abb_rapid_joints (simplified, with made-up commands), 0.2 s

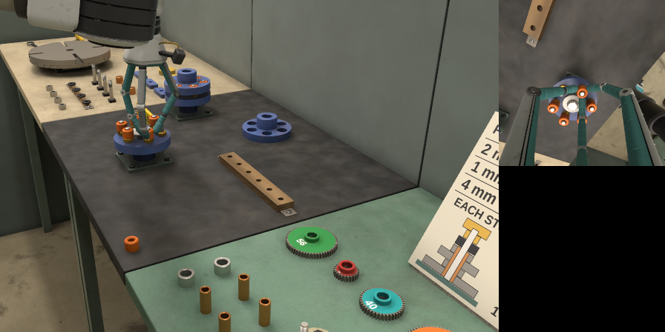R joints 80 29 -92 110 81 -87 -99, 510 -25 84, -4 1 -100, -100 0 4, 19, tips 0 -15 197, 14 9 199, -14 9 199. Torso joints 436. Base. Camera 178 -1050 524, 44 78 -44, 88 -48 1
MoveAbsJ [79.6,28.8,-92.1,109.7,80.6,-86.5,-98.6], v10, fine, tool0;
g_MoveTo 19.4;
Set_thumb [0.0,-15.4,197.3];
Set_index [14.0,9.0,198.7];
Set_middle [-13.8,8.6,198.8];
Set_torso [435.6];
Set_base [0.0,0.0,0.0];

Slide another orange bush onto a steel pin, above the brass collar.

MoveAbsJ [79.5,28.9,-92.3,109.9,80.5,-86.5,-98.5], v20, fine, tool0;
g_MoveTo 19.7;
Set_thumb [0.0,-15.4,197.0];
Set_index [13.4,9.2,197.9];
Set_middle [-13.9,8.8,198.6];
